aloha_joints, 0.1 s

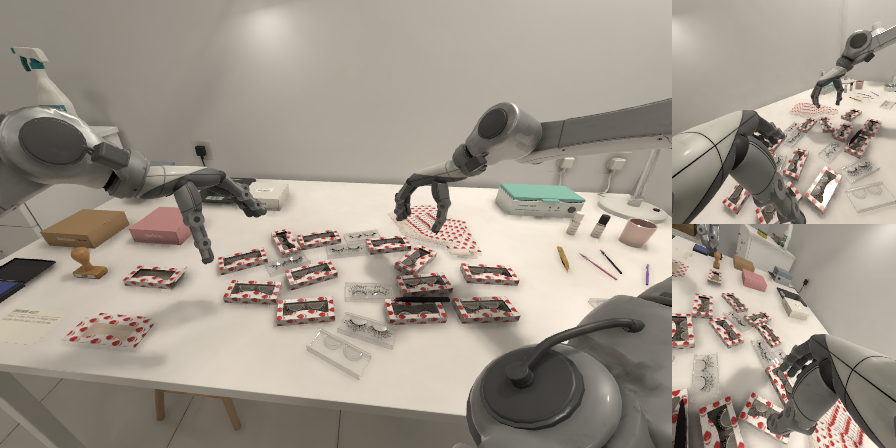R joints 47 133 -69 110 -35 36 148, 423 -534 883, -1 11 -99, 99 11 0, 65, tips 12 11 134, 25 91 135, 6 92 135, -11 92 131. L joints 83 27 -48 81 -78 65 -169, 530 -175 947, -35 -32 -88, -46 88 -14, 104, tips 9 10 133, 25 -113 135, 6 -113 135, -11 -113 131. Torso joints 468. Camera 124 -59 1191, 67 -54 -51, -63 -78 0
[1.444, 0.464, -0.831, 1.410, -1.369, 1.130, -2.943, 1.00, 0.009, 0.010, 0.133, 0.025, -0.113, 0.135, 0.006, -0.113, 0.135, -0.011, -0.113, 0.131, 0.817, 2.315, -1.209, 1.928, -0.619, 0.636, 2.589, 0.62, 0.012, 0.011, 0.134, 0.025, 0.091, 0.135, 0.006, 0.092, 0.135, -0.011, 0.092, 0.131, 0.468]

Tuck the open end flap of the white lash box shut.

done
